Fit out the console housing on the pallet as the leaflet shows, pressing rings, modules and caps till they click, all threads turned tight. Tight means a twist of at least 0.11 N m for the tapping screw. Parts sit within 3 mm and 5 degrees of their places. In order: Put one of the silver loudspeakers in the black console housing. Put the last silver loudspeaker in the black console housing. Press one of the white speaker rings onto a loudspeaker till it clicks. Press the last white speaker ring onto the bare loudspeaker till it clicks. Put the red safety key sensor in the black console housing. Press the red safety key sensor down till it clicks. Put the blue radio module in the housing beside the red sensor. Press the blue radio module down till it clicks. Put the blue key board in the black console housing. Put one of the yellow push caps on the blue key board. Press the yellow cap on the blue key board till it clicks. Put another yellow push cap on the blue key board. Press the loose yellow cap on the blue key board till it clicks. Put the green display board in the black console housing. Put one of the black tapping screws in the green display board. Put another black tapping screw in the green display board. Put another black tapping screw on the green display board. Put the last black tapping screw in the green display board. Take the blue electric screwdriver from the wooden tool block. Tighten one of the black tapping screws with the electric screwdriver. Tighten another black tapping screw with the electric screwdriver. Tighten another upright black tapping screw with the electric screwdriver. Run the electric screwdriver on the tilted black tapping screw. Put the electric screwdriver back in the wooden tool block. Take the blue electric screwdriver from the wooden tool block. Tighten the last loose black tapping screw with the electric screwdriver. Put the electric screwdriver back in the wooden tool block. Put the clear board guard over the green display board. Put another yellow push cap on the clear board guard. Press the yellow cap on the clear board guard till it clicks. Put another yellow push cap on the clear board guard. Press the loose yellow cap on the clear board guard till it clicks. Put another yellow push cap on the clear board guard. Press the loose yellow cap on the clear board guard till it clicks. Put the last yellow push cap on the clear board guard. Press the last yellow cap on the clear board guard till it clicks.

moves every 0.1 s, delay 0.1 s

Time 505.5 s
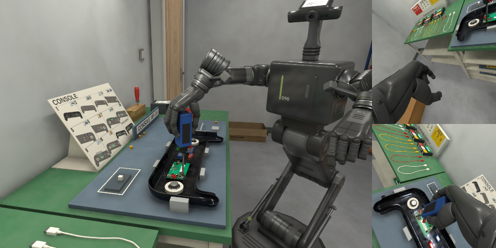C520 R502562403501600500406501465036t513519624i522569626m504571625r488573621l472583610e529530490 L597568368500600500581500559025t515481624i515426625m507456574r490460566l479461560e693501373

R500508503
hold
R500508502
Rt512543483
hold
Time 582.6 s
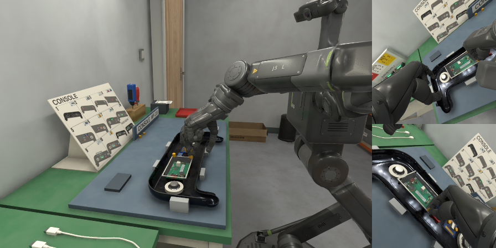C520 R508593431499600500400499491000t515541625i517551625m507543573r490540565l479539559e552550511 L513568389500600500598500482025t515481624i515426625m506457574r490460566l479461559e584506323

Rm500500497r500500497l501500498
Rm500500497r500500497l501501498
Rt503520492m500500497l500501498
Rm500500497r500500497l500500498
Rm500500497l500500498
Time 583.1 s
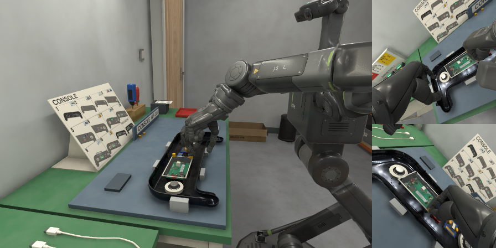C520 R508593431498600500400498491000t514541624i517550625m507543568r491540561l479540555e552551511 L513568389500600500598500483025t515481624i515426625m506457574r490460566l479461559e584506323

Rm500500497r500501497l500500498
hold
Rm500501498l500501498
Rr499501499
R501517503
R501519503
R501520503m500501499r500501499l500501500
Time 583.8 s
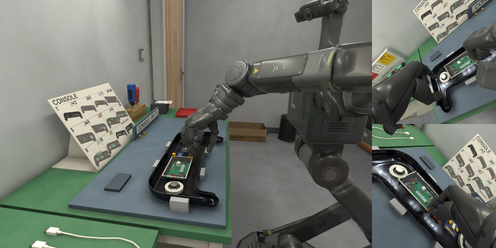C520 R508593431498600500400498491000t514541624i517550625m507544563r490542557l478541551e552551511 L513568389500600500598500483025t515481624i515426625m506457574r490460566l479461559e584506323

hold
hold
hold
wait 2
R501513503
R501506503
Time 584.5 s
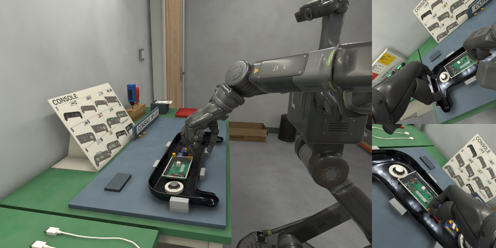C520 R508593431498600500400498491000t514541624i517550625m507545563r490543556l478542551e552551511 L513568389500600500598500482025t515481624i515426625m506457574r490460566l479461559e584506323

R501500503e500502500
R501493503i504481491r500501500
R498488507499503500500t502512495i502489495m500499503r500500502l500499501
R495484513497506502500t502497499i500505499m500498507r500499504l501498505
R489490522495511504500t501487500i498515500m500499506r500498508
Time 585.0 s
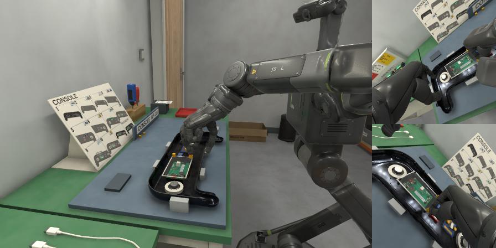C520 R508591432500600500400500492000t514541624i517550625m507545563r490543557l478542551e552550512 L512568389500600500598500483025t515481624i515426625m506457574r490460566l479461559e584507323

R483496530494516505500t501486501i499515501m500499508l500499503
R480500535494519505500t500489501i499512501m500500505l500500502
R480500535493519506500m500499503r500500502
R480500535493519506500m500500501l500500502
R480501535493519506500r500499501e504498517
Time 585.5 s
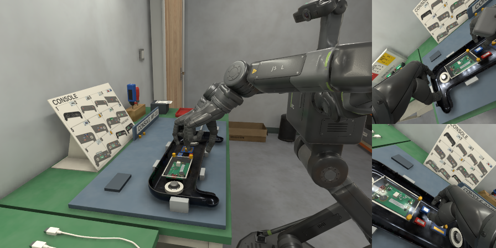C520 R499588446491599492402492518013t515527625i516566626m507543573r490541565l478540557e553551521 L512568389500600500598500482025t515481624i515426625m506457574r490460566l479461559e584506323

R480501534493519506500l500500502e503496515
R480500535493519506500e503493515
R481501534494519506500e503493514
R480500535494519506500l501499501
R480501534493519506500
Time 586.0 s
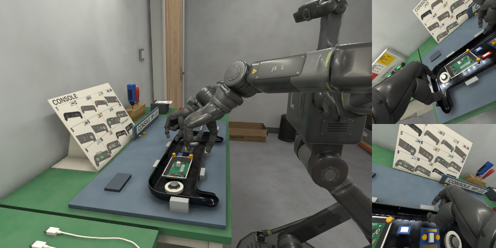C520 R487589464475596485416487553014t515527625i516567625m507543574r490540566l478540559e556549530 L512568389500600500598500483025t515481624i515426625m506457574r490460566l479461559e584507323

R480501534493519506500
R481501534493519506500e502497506
R481500534493519506500e501493505
R480500534493519506500e500493503
R481501533493518506500e499493502
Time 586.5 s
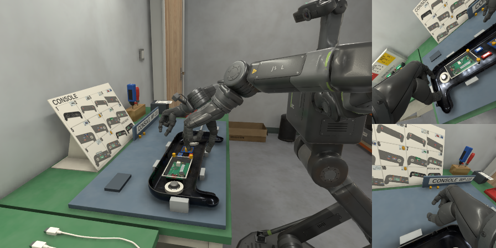C520 R477589479462591484437487577014t515527625i516567625m507543574r490540566l479539560e557549533 L512568389500600500598500483025t515481624i515426625m506457574r490460566l479461559e584506323

R480501534494519506500e499495499
R480500534494519506500e498494497
R480500533493519506500e497494495
R481500532493519506500
R481503533493519506500
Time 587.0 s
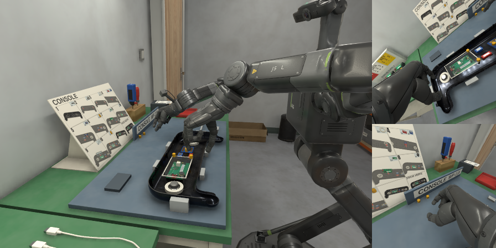C520 R466590496448585488466492594014t515527625i516567625m507543574r490540566l479539560e556546533 L512568389500600500598500483025t515481624i515426625m506457574r490460566l479461559e584507323

R481508531494517505500e496503487
R483514521496512504500e495501483
R485516510498506502500
R492511503499502501500
R498504502
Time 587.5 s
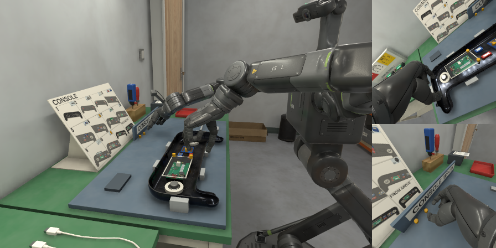C520 R456595508440580495490499600014t515526625i516567625m507543574r490540566l479539560e554547526 L512568389500600500598500483025t515481624i515426625m506457574r490460566l479461559e584507323

hold
hold
hold
hold
R497504500
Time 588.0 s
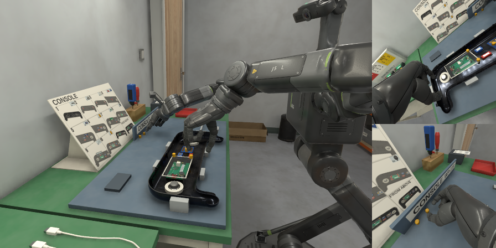C520 R455596509440580495491500600014t515526625i516567625m507543574r490540566l479539560e554547525 L512568389500600500598500483025t515481624i515426625m506457574r490460566l479461559e584507323

R494509500
R492512500
R492511500
R494508501
R497506501
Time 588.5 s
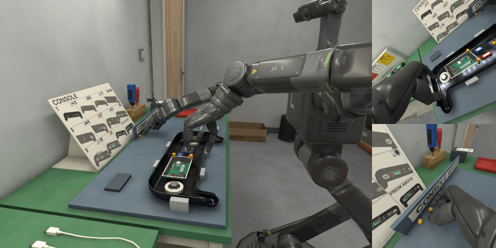C520 R451601508440580495491500600014t515526625i516567625m507543574r490540566l479539560e553550519 L512568389500600500598500483025t515481624i515426625m506457574r490460566l479461559e584507323

R499502501
hold
hold
Rt500503500i500497500
Rt500506500i500495500
Ri500495500
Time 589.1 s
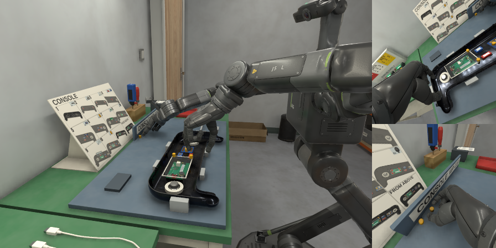C520 R451602508440580495491500600013t515527625i516567626m507543574r490540566l479539560e553551517 L512568389500600500598500483025t515481624i515426625m506457574r490460566l479461559e584507323

Rt499505500i500494500
Rt499505500i500495500
Rt499505500i500494500
Rt499506500i501494500
Rt500505498i501496498
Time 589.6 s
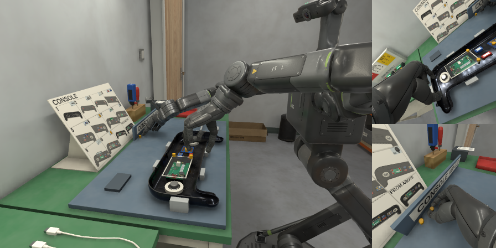C520 R451602508440580495491500600003t516533625i516559626m507543574r490540566l479539560e553551517 L512568389500600500598500483025t515481624i515426625m506457574r490460566l479461559e584507323

Rt500509497i501492497m500500498r500501498l500500498
Rt500511496i501490496m500500497r500500497
Rt500507498i501494498m500500497r500500497l501500497
Rt500505498i501495498m500500497r500500497
Rm500500497r500500497l500500498
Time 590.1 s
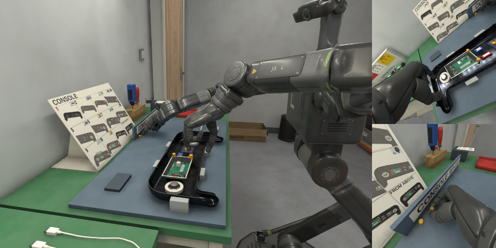C520 R451602508440580495491500600001t516535625i516558626m507543571r490540563l479539557e553551517 L512568389500600500598500483025t515481624i515426625m506457574r490460566l479461559e584507323

Rm500500497r500501498l500500498
Rl500501498
hold
R504494500
R509484499500499500500
R514473493500496500500
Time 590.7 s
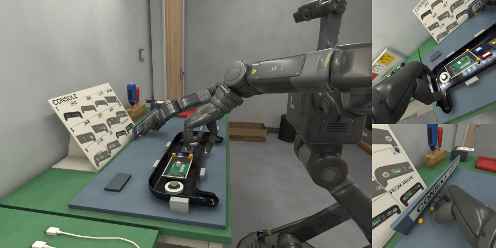C520 R452600508440580494490500600001t515534624i516558625m507543568r490541560l479540554e553549520 L512568389500600500598500483025t515481624i515426625m506457574r490460566l479461559e584507323

R516468482500490500500
R517472471500485500500t501507498i501494498m500501499r499501499
R518484464500481500500t501508498i501493498m500501498r499501498l500501499
R519493461500480500500t501507498i501494498l500501498
R519498461500480500500t501508498i501493498m500500498r500501498
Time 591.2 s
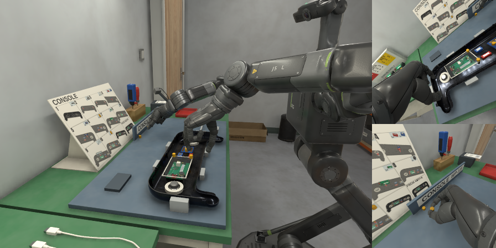C520 R459590495443580482469499595002t516535624i516558625m507544566r490542559l479541554e555544529 L512568389500600500598500483025t515481624i515426625m506457574r490460566l479461559e584507323

R519498461500480500500t501506498i501494498
R519498461499479500500t501505499i501495499
R518497461499479500500m500500501r500500501l500500501
R518497461499480500500l500499501
R518497460500480500500i500494498
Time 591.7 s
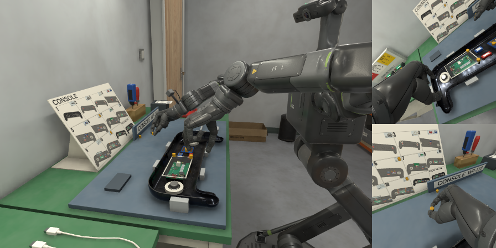C520 R468590474452580463438500579002t516535624i516559626m507544565r490542558l478541553e556543534 L512568389500600500598500483025t515481624i515426625m506457574r490460566l479461559e584507323

R518497460500480500500
R518497460500479500500
R519497461500479500500
R519497461499480500500
R518497460499480500500
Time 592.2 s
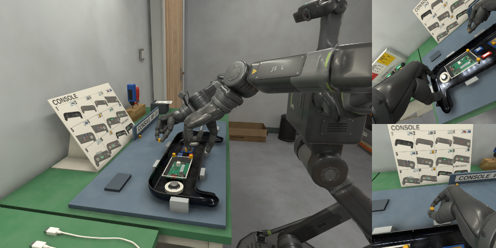C520 R478589454468580449415499553002t516534625i516558626m507544566r490542559l478540553e556543533 L512568389500600500598500483025t515481624i515426625m506457574r490460566l479461559e584507323

R518498460500480500500
R518498460500480500500
R517498461500480500500
R517497461499480500500
R518497460499480500500
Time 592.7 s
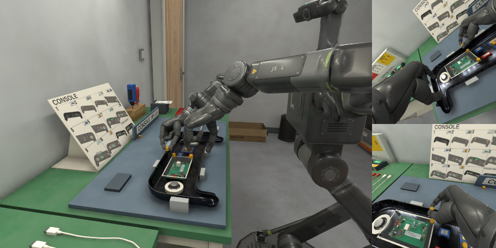C520 R487588433488580441402500520002t516534625i516558626m507544566r490542559l478540553e554542527 L512568389500600500598500483025t515481624i515426625m506457574r490460566l479461559e584507323

R518497460500480500500
R517497460500480500500
R517497460500480500500
R518497460499480500500
R518498460500480500500e497507470
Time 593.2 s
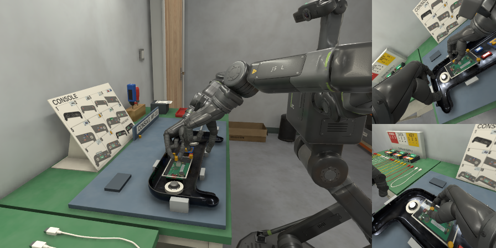C520 R497587410511580441402500482002t516534625i516558626m507544566r490542559l478540553e551540514 L512568389500600500598500483025t515481624i515426625m506457574r490460566l479461559e584506323

R515503467500484500500e499516474
R510511479500489500500
R505513491
R502507498
hold
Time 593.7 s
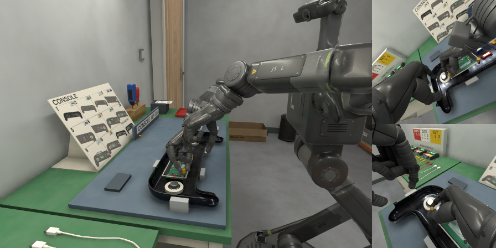C520 R501591400521580444406500466002t516534625i516558626m507544566r490542559l478540553e551545506 L512568389500600500598500483025t515481624i515426625m506457574r490460566l479461559e584507323

hold
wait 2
R502501501
R503502501500499501500e502508500
R502503501e502511499
R501502501e502511499
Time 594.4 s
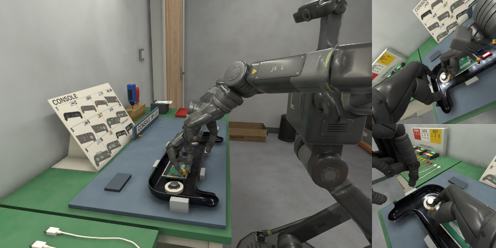C520 R502592400521580444406500466002t516534625i516558626m507544566r490542559l478540553e551547506 L512568389500600500598500483025t515481624i515426625m506457574r490460566l479461559e584507323

R501502501e501507499
R501500501
hold
hold
hold
hold
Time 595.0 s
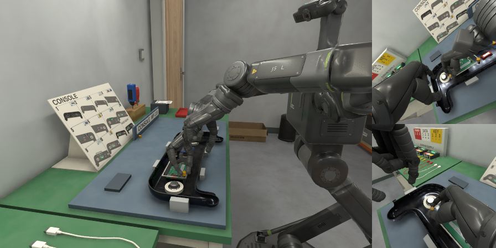C520 R502594400520580444406500465002t516534625i516558626m507544566r490542559l478540553e551550506 L512568389500600500598500483025t515481624i515426625m506457574r490460566l479461559e584507323

hold
R501502501t500508497i501492497
R501503501t500507498i501493498
R502503501t500502500i500498500
R501500501t500499500i500501500
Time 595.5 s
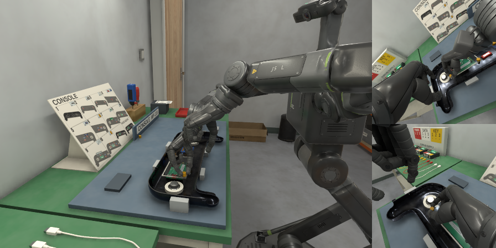C520 R502595400521580444406500465002t516534624i516558625m507544566r490542559l478540553e552550506 L512568389500600500598500483025t515481624i515426625m506457574r490460566l479461559e584507323

Rt500498500i500501500
Rt500498500i500502500
Rt500498500i499503500
Rt500496500i499505500m500500501r500500501l500500501
Rm500498503r500498503l500500502
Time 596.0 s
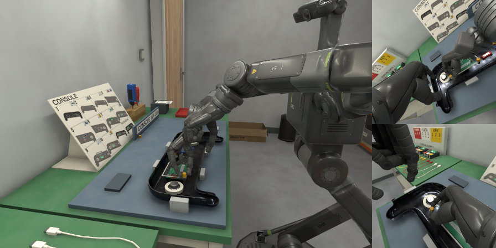C520 R502595400521580444406500465006t516532625i516560626m507545566r490542559l478540553e552550506 L512568389500600500598500483025t515481624i515426625m506457574r490460566l479461559e584507323

Rm499499505r500499504
Rt499500500m499500505r500499505l500500502
Rm500501505r500500504
R501494500m500500502r500500502l500500502
R501489501m500500502r500500501
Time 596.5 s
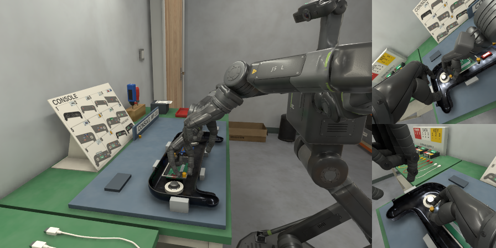C520 R502595400521580444406500465010t515529625i515565626m506544573r490541565l478540556e552550506 L512568389500600500598500483025t515481624i515426625m506457574r490460566l479461559e584507323

R502485501r500500501l501500502
R502487501t500504500i500496500l501499502
R502491500505500502500t500506500i501493500l501499502
R501495499510500504500t500506500i501493500
R502497498514500505500t500506500i501493500
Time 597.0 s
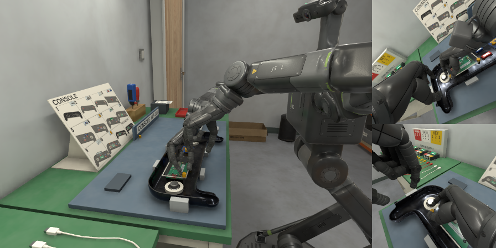C520 R502590400520581445406500465005t515532625i515561626m506544574r490541566l479539559e551547506 L512568389500600500598500483025t515481624i515426625m506457574r490460566l479461559e584507323

R502498497515500506500t500505500i501493500
R503498498517500506500t500505499i501493499e500487477
R502499498518501506500t500506500e502492475
R502498498517501506500t500503499i500496499
R502499498516500507500t501509497i502490497m500500498r500500498l500500498e503494475
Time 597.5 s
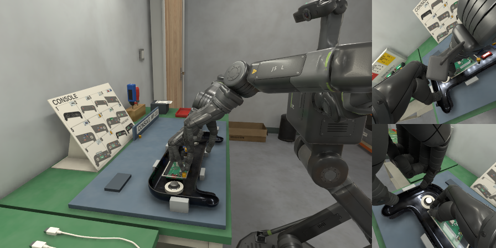C520 R502590400511594469406500466000t515539625i517552626m506544574r490541566l479539560e551540497 L512568389500600500598500483025t515481624i515426625m506457574r490460566l479461559e584506323

R503499498515500506500t500505498i501494498m500500497r500500497e504498477
R503499498513500505500m500500497r500500497l500500497
R502499499511500504500m500500497r500500497e504498480
R501499500509500504500t501504499m500500497l500501498
R502499500506500502500r500501498e503504488
